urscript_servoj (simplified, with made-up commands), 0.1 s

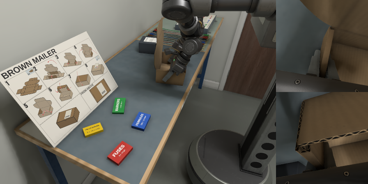R joints 89 0 -125 107 -62 -40 10, 504 -48 33, 51 4 -86, -9 100 0, 9. L joints 91 10 -130 118 -68 -44 27, 485 161 33, 51 8 -86, 13 -99 -1, 11. Torso joints 813. Base. Camera 339 984 566, 27 -75 -60, -94 -33 -1
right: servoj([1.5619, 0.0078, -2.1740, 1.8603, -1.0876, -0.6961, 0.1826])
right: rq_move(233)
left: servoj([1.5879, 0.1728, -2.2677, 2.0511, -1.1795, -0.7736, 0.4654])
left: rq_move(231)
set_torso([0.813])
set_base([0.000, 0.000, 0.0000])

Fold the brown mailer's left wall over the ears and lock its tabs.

right: servoj([1.5437, -0.0059, -2.1954, 1.8482, -1.0917, -0.7505, 0.2030])
right: rq_move(239)
left: servoj([1.5612, 0.1575, -2.2955, 2.0290, -1.1743, -0.8375, 0.4632])
left: rq_move(234)
set_torso([0.812])
set_base([0.000, 0.000, -0.0004])
